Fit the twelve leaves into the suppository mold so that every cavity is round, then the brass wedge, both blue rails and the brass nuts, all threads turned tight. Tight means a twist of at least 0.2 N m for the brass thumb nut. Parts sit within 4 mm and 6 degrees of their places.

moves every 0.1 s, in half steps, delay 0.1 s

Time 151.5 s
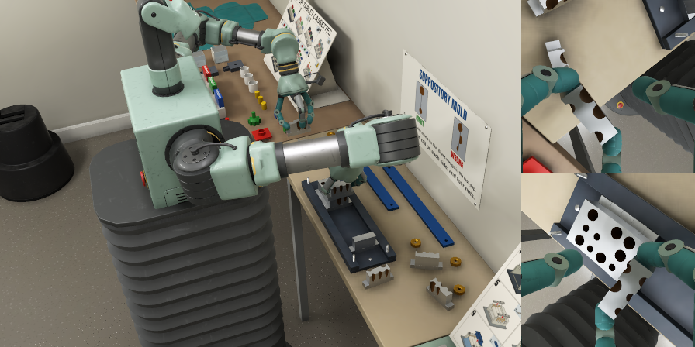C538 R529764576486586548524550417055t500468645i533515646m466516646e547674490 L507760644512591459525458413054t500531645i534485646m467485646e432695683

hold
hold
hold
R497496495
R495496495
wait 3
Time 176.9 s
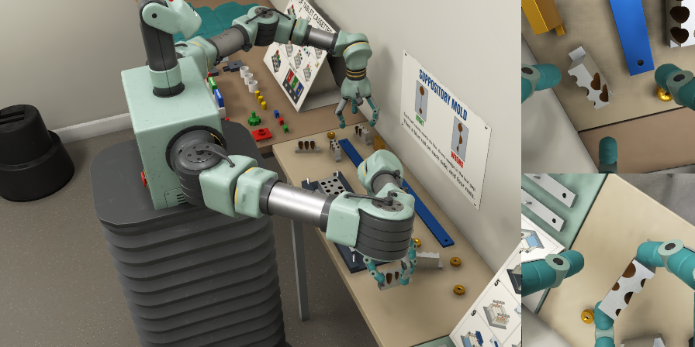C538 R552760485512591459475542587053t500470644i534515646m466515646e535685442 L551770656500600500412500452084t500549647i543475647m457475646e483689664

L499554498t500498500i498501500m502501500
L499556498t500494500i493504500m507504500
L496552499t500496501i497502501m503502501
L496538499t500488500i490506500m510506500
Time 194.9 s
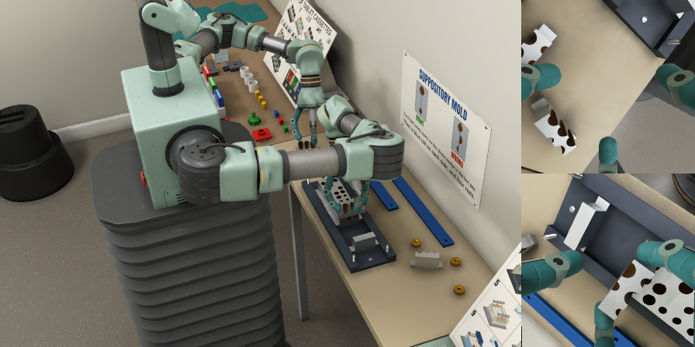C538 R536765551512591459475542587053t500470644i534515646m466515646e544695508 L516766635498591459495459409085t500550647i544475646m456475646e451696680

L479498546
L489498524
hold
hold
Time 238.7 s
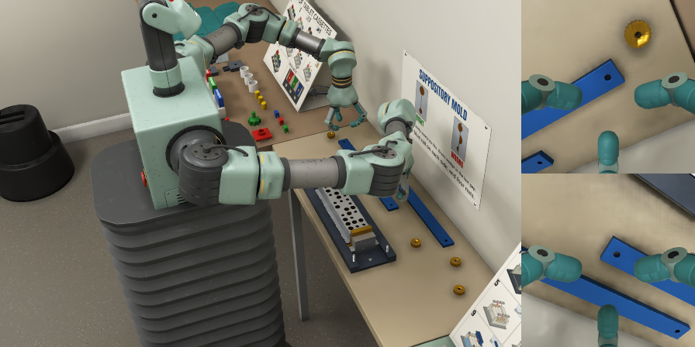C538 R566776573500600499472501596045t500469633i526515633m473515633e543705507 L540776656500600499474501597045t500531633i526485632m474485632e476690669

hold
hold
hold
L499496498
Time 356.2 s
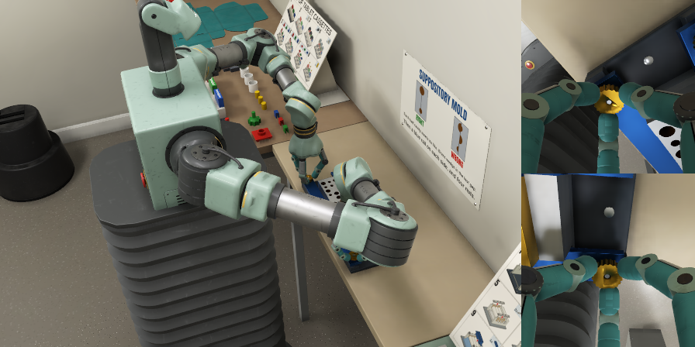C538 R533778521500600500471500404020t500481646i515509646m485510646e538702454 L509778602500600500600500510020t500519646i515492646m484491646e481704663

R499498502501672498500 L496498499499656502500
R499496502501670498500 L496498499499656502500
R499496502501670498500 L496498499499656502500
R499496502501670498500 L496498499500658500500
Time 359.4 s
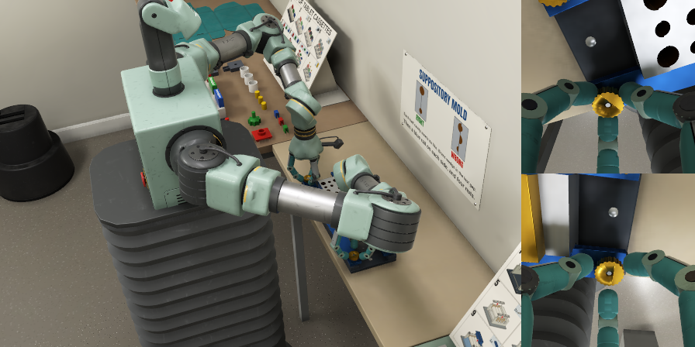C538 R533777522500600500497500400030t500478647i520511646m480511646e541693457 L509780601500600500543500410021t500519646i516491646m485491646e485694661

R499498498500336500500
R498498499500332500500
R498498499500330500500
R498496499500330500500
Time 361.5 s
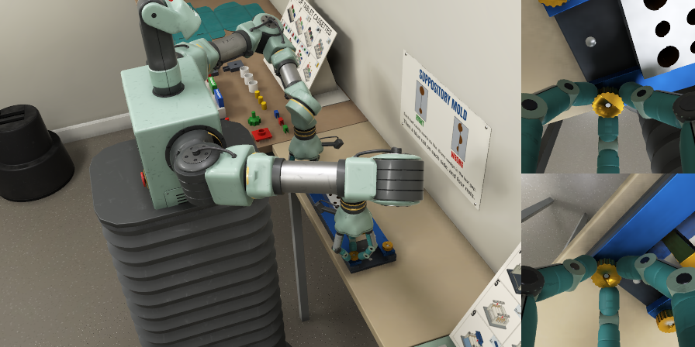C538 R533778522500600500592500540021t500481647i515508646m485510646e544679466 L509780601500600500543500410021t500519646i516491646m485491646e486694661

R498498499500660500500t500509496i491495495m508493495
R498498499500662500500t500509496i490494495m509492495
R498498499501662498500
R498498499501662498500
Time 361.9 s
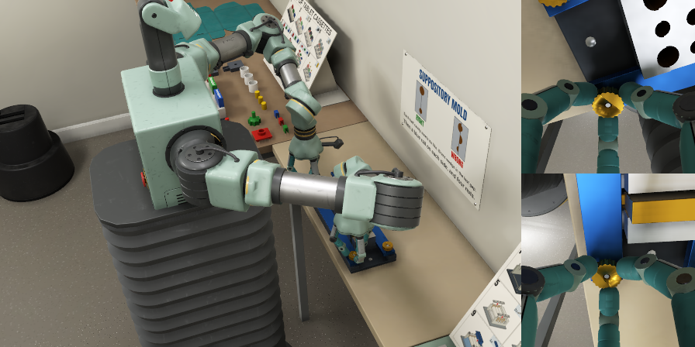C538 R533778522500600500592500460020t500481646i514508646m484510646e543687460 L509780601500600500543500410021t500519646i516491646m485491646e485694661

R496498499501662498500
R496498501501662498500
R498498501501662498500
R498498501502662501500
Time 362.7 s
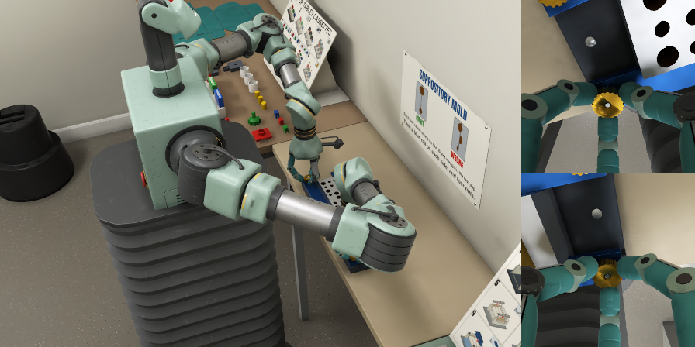C538 R533778522500600500448500414020t500482646i515508646m485511646e537704453 L509780601500600500543500410021t500519646i516490646m485491646e485694661

R499498504501660498500t500507497i491495495m507492496
R499496502500624500500t500503499i496498498m503496498
R499494502t500499500i499501500m499500500
R499492502500506500500t500498500i500502500m497500500
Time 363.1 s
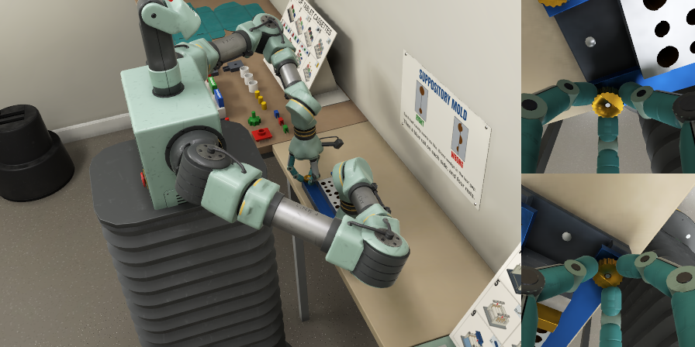C538 R533778522500600500402500479020t500482646i516507646m486512646e535712452 L509780601500600500543500410021t500519646i516490646m485491646e485694661

R498490501500448500500t500496500i501503500m496500500
R498490501500406500500
R498492501500384500500i500502499
R498498499500376500500i502502500m499500500
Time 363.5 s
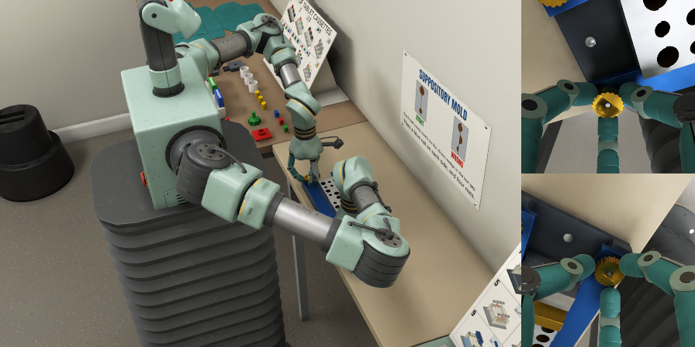C538 R533777522500600500405500470026t500478646i518509647m482512646e535710452 L509780601500600500543500410021t500519646i516490646m485491646e485694661

R498502499500376500500
R498508499500402500500m499499500
R496512499t500502500i498499500m500498500 Lt500491496i490505495m509506496
R498512499t500504500i496498500m503497500
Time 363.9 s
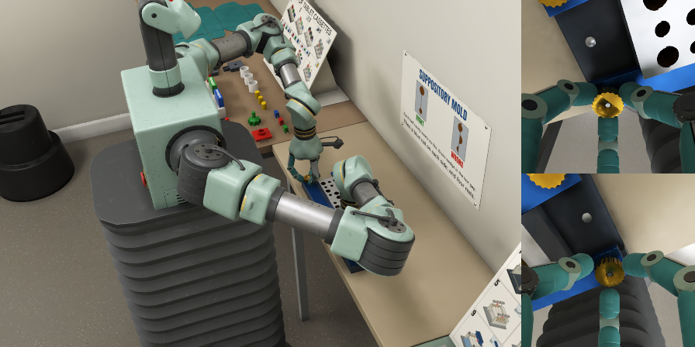C538 R533778522500600500440500420029t500478646i519511646m481512646e537705454 L509780601500600500543500410021t500519646i516490646m485491646e486694661

R496508499500490500500t500504500
R498504499t500504500i496498500
Rt500505500i500501500m499501500
Rt500502499i496498498m503498499
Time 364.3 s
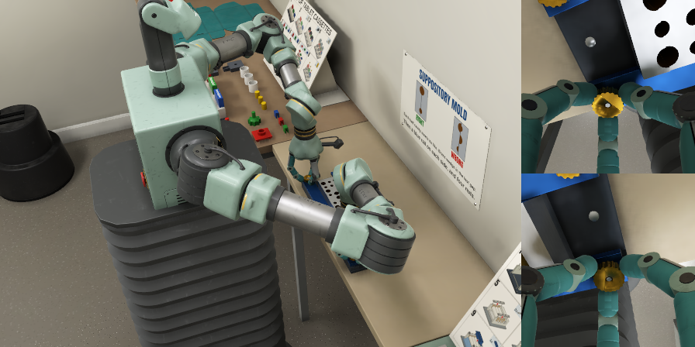C538 R533779522500600500451500413023t500481647i517510647m482510646e538705454 L509780601500600500543500410021t500519646i516490646m485491646e486694661

Rt500505497i492495495m508495496
Rt500506497i490493495m511494495
Rt500504498i492495497m508495497
R498498499500502500500t500505498i492495497m508495497 L498496499500502500500i488506494m511507494
R498496499500522500500t500510495i486492493m514492493 L498498499500522500500t500484491i480511488m519511488
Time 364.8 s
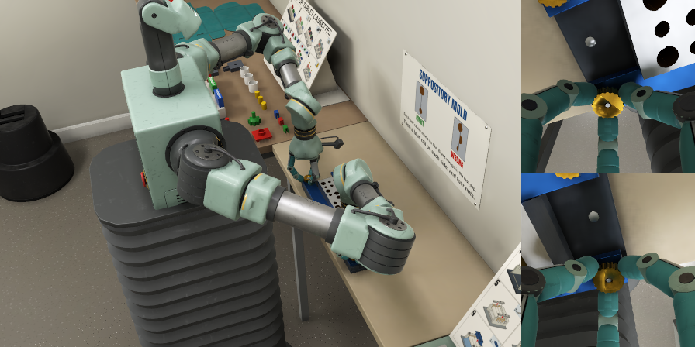C538 R533780522500600500451500413021t500482646i516509646m483510646e537705454 L509780601500600500543500410021t500519646i516490646m485491646e486694661

R498498499500550500500t500515492i480489488m520489488 L498498499500550500500t500478488i473515482m526515482
R498498499501572498500 L498496499500572500500t500478487
R498498499501582498500i479490488m519488488 L498496501500582500500i474517482m526515482
R498496499500582500500i478492488e493520496 L498496499498582499500m526513482
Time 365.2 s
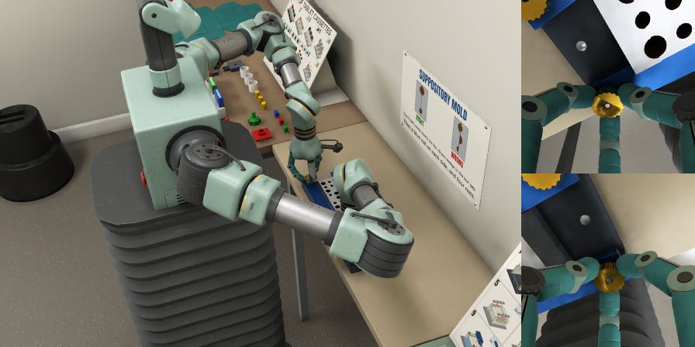C538 R533780522500600500428500431019t500484645i517506646m485511645e536708453 L509780601499600500514500401019t500517645i513488646m485495645e487691661

R498496499500578500500t500515492i475493486m519485487 L498496499498578499500i477520482m527510483
R498496499500574500500t500517491i472493484m521482485 L498496499500572500500t499480490i480521484m527507484
R498496499500568500500t500519490i470492482m523480483 L498496499500568500500t499485492i487520488m523503488
R496496499500564500500t500520489i468492481m523480482 L498496499500564500500t499483491i484522486m526504486
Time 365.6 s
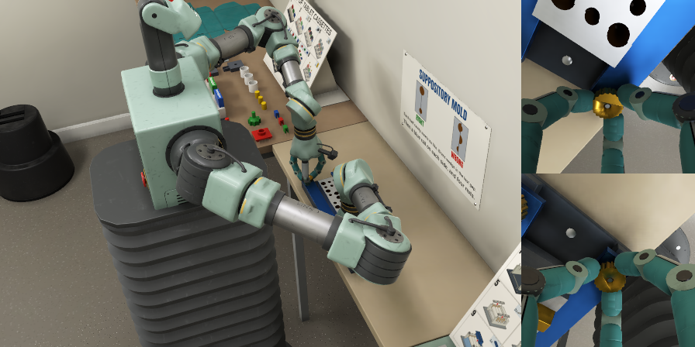C538 R533780522500600500408500460019t500484645i517505646m486512645e536710453 L509780601499600500479500402019t500517645i511486645m484496645e488688660

R496496499500562500500i468493480m522479482 L498496499500562500500t499480489i482524483m529505483
R496496499500558500500i467494480 L498496499500558500500t499479488i481525482m530505482
R496496499500556500500 L498496499500556500500t499479488i481526482
R496496499500554500500i466496480m521478482 L498496499500554500500t499479489i482527482m531504482
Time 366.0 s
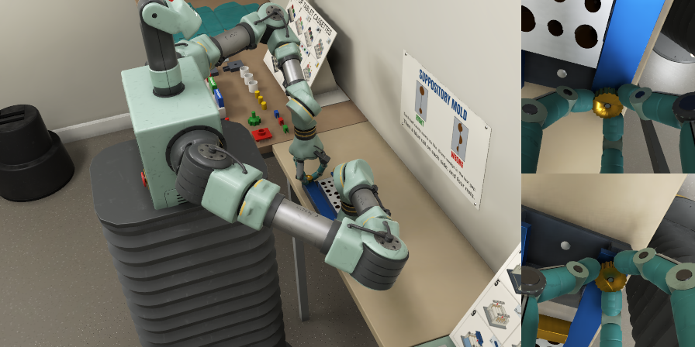C538 R533780522500600500400500491019t500484645i518504646m487512645e534713452 L509780602499600500450500414019t500517645i511486645m484496645e490685658

R496496501500554500500 L498496499501552498500t499479489i482528482m531503482
R495496503501542498500i467499481m521476482 L498496499501542498500
Ri468502482m521474481 Lt499479488i483529481m532502482
Lt499479488i483530481m532501482
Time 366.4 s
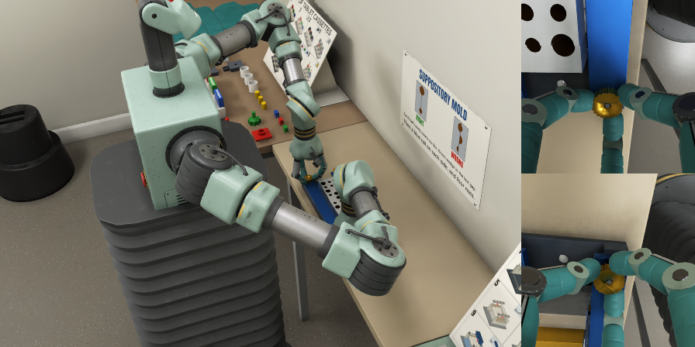C538 R533780521500600500401500517018t500485645i516501645m487514645e533715452 L509780602500600501430500429019t500517645i511486645m484496645e491682657

Rt501519489i467505482m519471481 Lt499479488i484531481
Lt499479488m532500482
Rt501519490i467506483m518470481 L499496498498502499500t498479488i484532481
R496496505t501519490i467507483m518469481 Lt498479488m533500481
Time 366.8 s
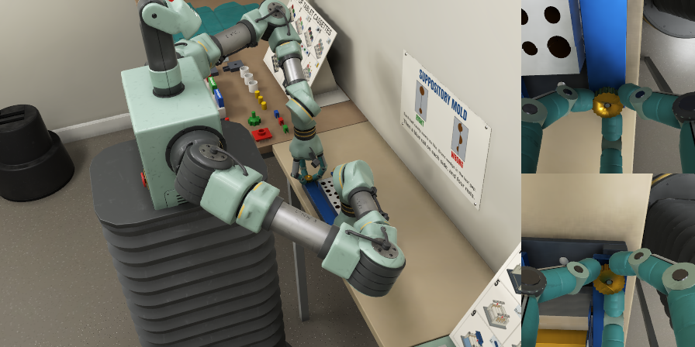C538 R533780521500600500402501520018t500485645i516501645m487514645e533716452 L509780602500600501428500431018t500517645i512487645m485495645e491682657

Lt498479488i484533480
Rt501516491i470502484m520474482 Lt499482490i482527482m528506484
Rt500507497i487502495m509491495 L497496497t499492496i491511494m511503495
R496494505t500499500i501500500m500501500 L497494497t500501500i500499500m499501500
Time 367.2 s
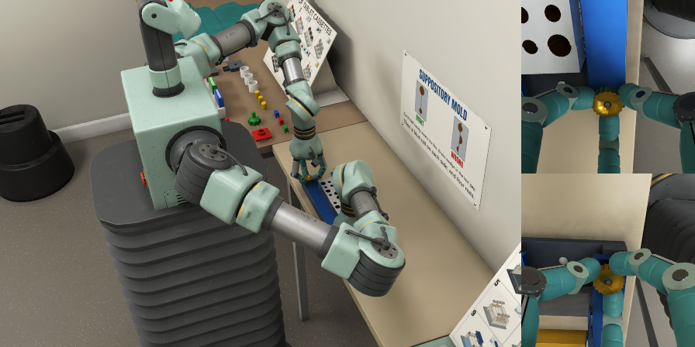C538 R533780521500600500402501520018t500484645i516501645m486513645e533716452 L509780602500600500428500431019t500518645i513487646m486493645e491682657

R496492505t500498500i501501500m498501500 L497492497t500501500i501499500m498500500
R497490503t500497500i502502500m497501500 L497490497t500499500i501500500m501500500
R497486503 L496482499t500501500i501501500m500500499
R498484501500496500500 L498472499t500505500i505499500m497497500
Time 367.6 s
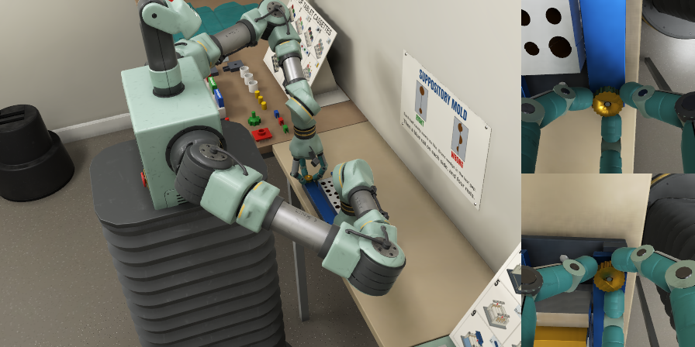C538 R533779522501600500402501520025t500481646i520501645m485515645e533716452 L510779601500600500427500431023t500519646i514485646m482493646e491681657

R498484501500462500500i498502499m500499500 L503462511500488500500t500508500i508500500m494494500
R498486501500416500500 L514458525500472500500t500505500i508500500m494494500
R498490499500376500500 L533462551500444500500t500503500i506501500m497496500
R498494499500354500500t500499500i501503500m499499500 L555468578500416500500t500500501
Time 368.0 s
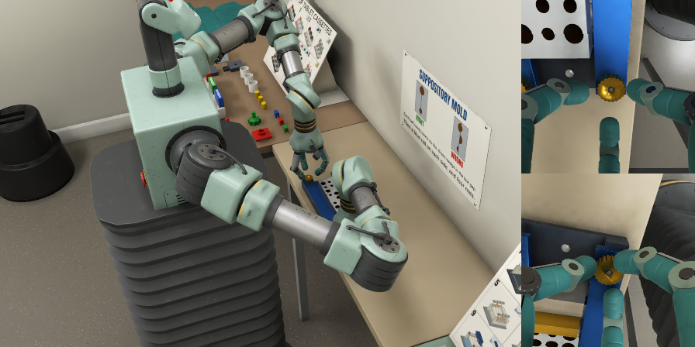C538 R533777522501600500400501497024t500481645i518503645m484515645e534713452 L511774603500600500433500426036t500526646i521485646m477488646e489678659

R498500499500346500500t500498501i502505502m498498501 L567468600500390500500
R498504499500346500500t500497501i502506502m497498501 L568464613500372500500t500500501
R498508499500378500500i501505502m497498501 L540460613500360500500i500501500e437494546
R498512499500424500500t500501501i498503501m500497501 L503460607500356500500m500500501
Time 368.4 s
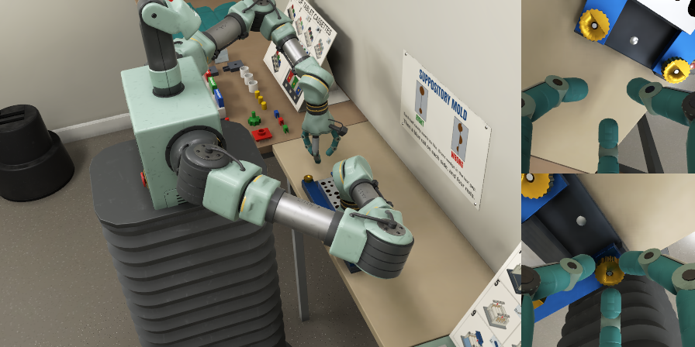C538 R533777522500600500432501427028t500479646i520508646m482513646e537706453 L521769618500600500482500402037t500526647i523486646m477487646e482677665

R498510499500464500500t500504500i495500500m503496500 L462464591500360500500
R496508499t500505500 L431468576502370501500
Rt500506500i495498500m505497500 L423476557502392501500
Rt500505500i500500499m500500499 L430482540502416501500
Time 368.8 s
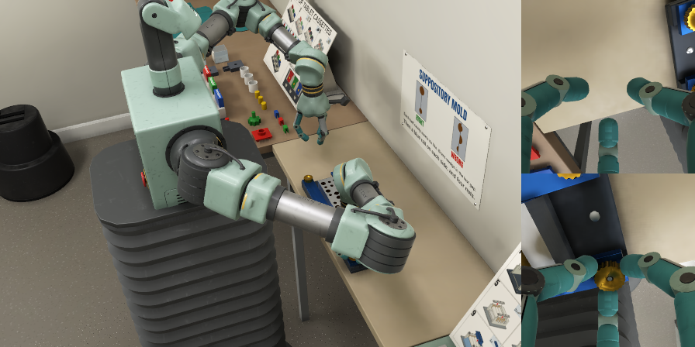C538 R533779522500600500451500413023t500482647i517510647m482510647e538704454 L516764632500600500552500415037t500526647i523487646m477487647e469677673

Rt500502499i497498498m503498498 L454490524500444500500
Rt500504497i492495496m507496496 L474494511
Rt500507495i487493494m512493494
Rt500508496
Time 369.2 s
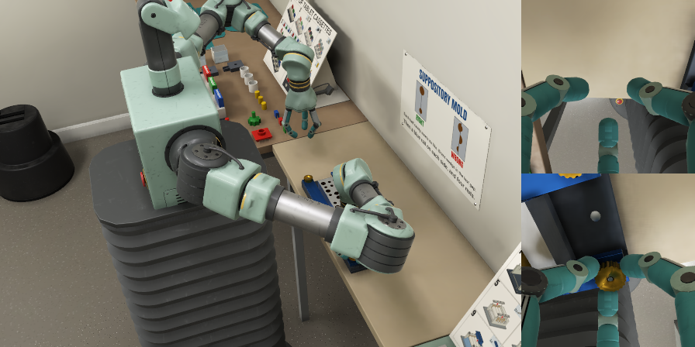C538 R533779522500600500451500413021t500483646i517509646m483509646e538704454 L509763636500600500576500435037t500526647i523487646m477487647e458678678

hold
Rm512495495
R498498499500502500500t500508496i487493494m513494494
R498498499500522500500t500515492i479489487m521490488
R498498499500550500500t500521488i472485481m528486482
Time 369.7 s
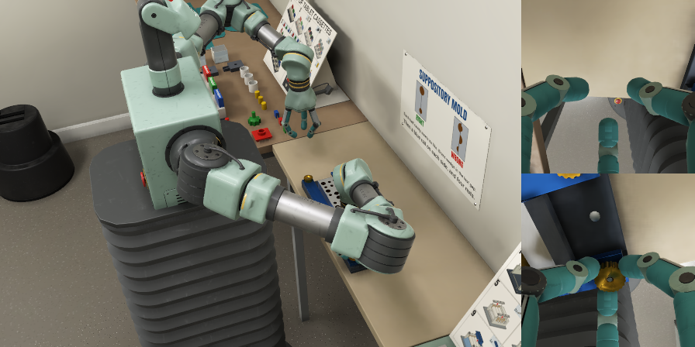C538 R533779522500600500449500414019t500484646i516509646m484509646e537705454 L509763636500600500576500435037t500526647i523487646m477487647e458678678

R499498498500572500500t500521488i471485480m528485481
R499498498500582500500
R499498498500582500500i469488481m525483482
R499498496500578500500i467491480m523481482
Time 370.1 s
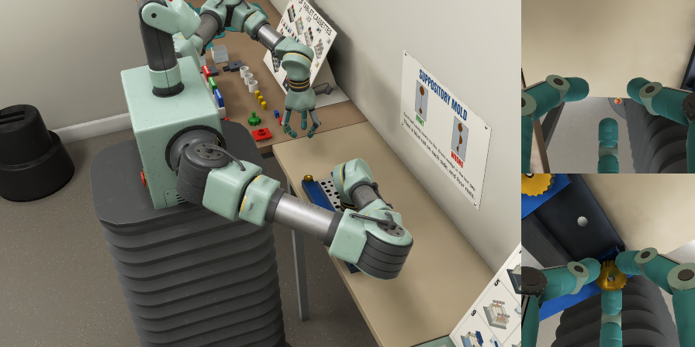C538 R533779522500600500421500439019t500485645i520503646m489512645e536708453 L509763636500600500576500435037t500526647i523487646m477487647e458678678

R499498496500574500500i466494481m521479483
R499498496500570500500i465496481m519477483
R496498499500564500500i466498482m520475482
R496496501500562500500i467501482m519472481
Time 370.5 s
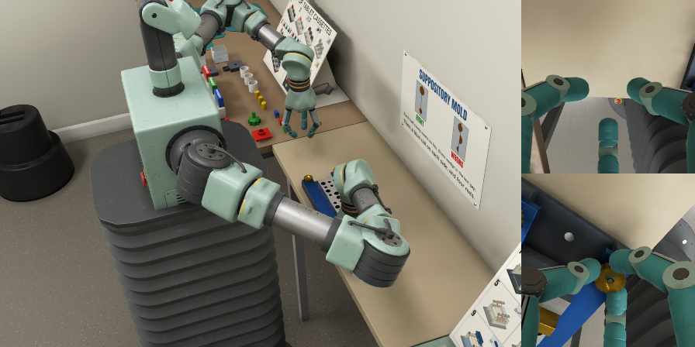C538 R533780522500600500404500472018t500485645i517499644m489516645e535712452 L509763636500600500576500435037t500526647i523487646m477487647e458678678

R496496501500558500500t501520488i467504483m518470481
R496496501500556500500i467506484m517468481
R496496501500554500500t501521488i467507483m516466480
R495496503501554498500t501521488i467508484m515464480
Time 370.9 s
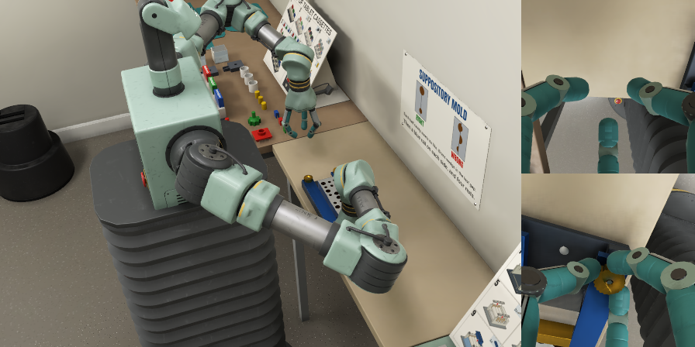C538 R533780521500600500400500498017t500484645i514501644m490517645e534714452 L509762636500600500576500435037t500526647i523487646m477487647e458678678

R498496508501540498500t501521488i471506485m515464480
R497496510501526498500t501522488i472507486m514463480
Rt501522487i472509486m514462479
Rt501522487
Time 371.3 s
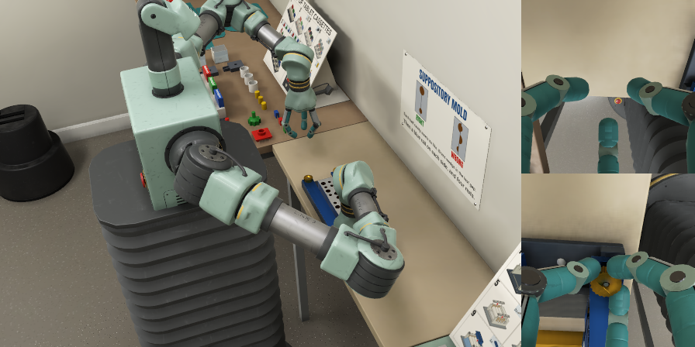C538 R533780520500600499402500519016t500484645i512501644m490517645e532716451 L509762636500600500576500435037t500526647i523487646m477487647e458678678

Rt502522487
Rt502522487
Rt501519489i476503488m516468481
Rt501508496i490501496m509487494
R499494510t500499500i500501500m500501500
R499492510t500498500i501502500m498501500
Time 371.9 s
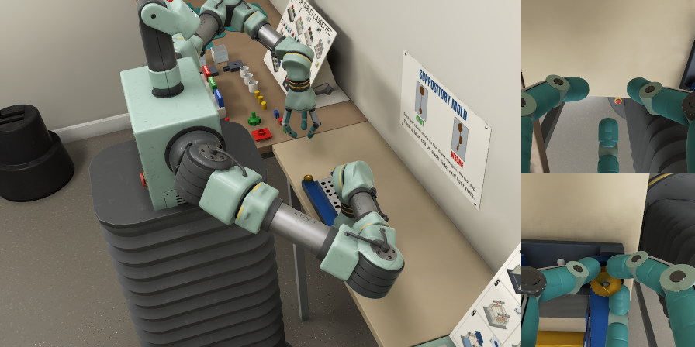C538 R533780521500600500402500520017t500484645i513500644m491517645e532716451 L509762636500600500576500435037t500526647i523487646m477487647e458678678

R500490508t500501500i498502500m498499501
R498482506t500500499i498502499m497499500
R497470503t500496499i501505499m495501500
R505460489t500491500i504510500m489499500
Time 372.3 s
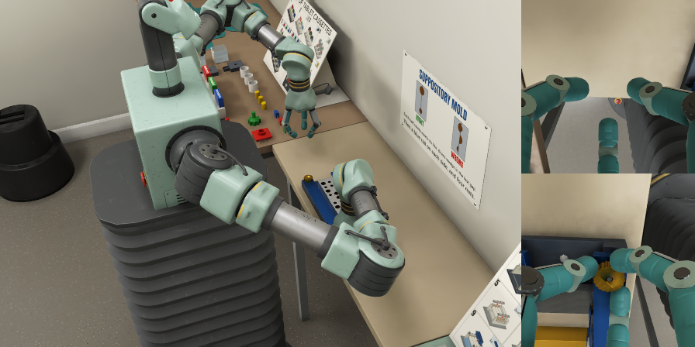C538 R533779522500600500402500520023t500482646i518500645m489519646e533716452 L509763636500600500576500435037t500526647i523487646m477487647e458678678

R517452470t500491501i506512501m490497501
R538448434t500495501i505509502m492496501
R557442402m496497501
R568442378i500502501m498498500
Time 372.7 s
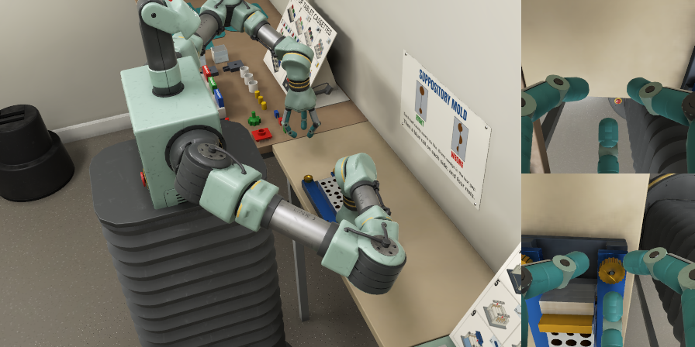C538 R535773518501600500402501520036t500473646i523511645m479516646e533712448 L509763636500600500576500435037t500526647i523487646m477487647e458678678

R573446367m499499501
R566456379m499499500
R553466403
R535478437
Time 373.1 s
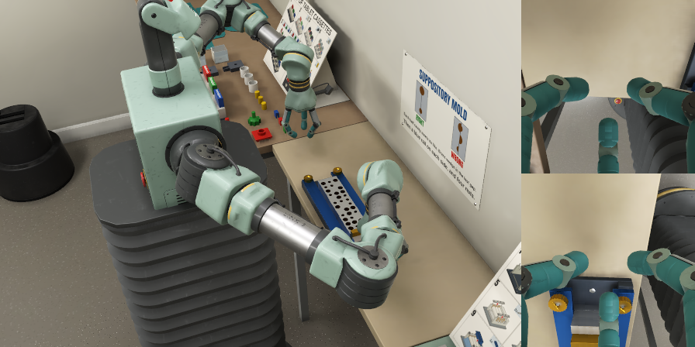C538 R546765500500600500402500520038t500473646i523513646m477514647e525702432 L509762636500600500576500435037t500526647i523487646m477487647e458678678

hold
hold
hold
hold
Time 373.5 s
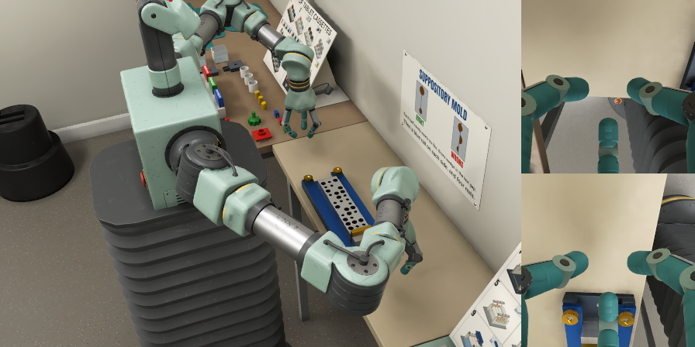C538 R550762492500600500402500520037t500473646i523513646m477513646e522699428 L509763636500600500576500435037t500526647i523487646m477487647e458678678

hold
hold
hold
hold
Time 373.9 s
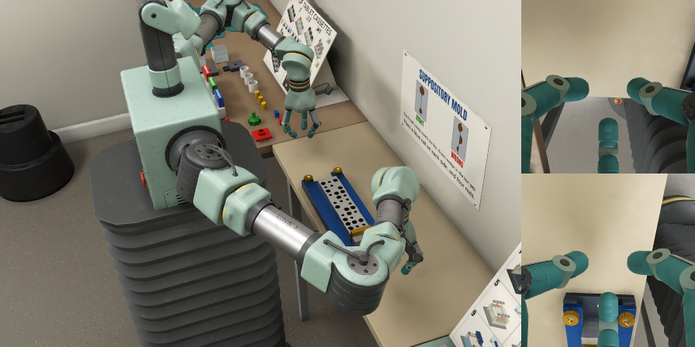C538 R550762492500600500402500520037t500473646i523513646m477513646e522699427 L509763636500600500576500435037t500526647i523487646m477487647e458678678

hold
hold
hold
hold
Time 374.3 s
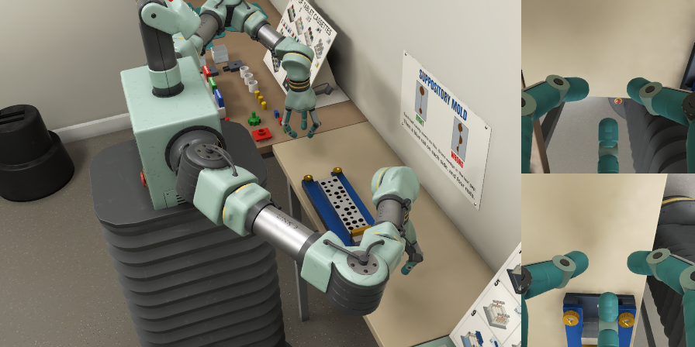C538 R550762492500600500402500520037t500473646i523513646m477513646e522699427 L509763636500600500576500435037t500526647i523487646m477487647e458678678

done
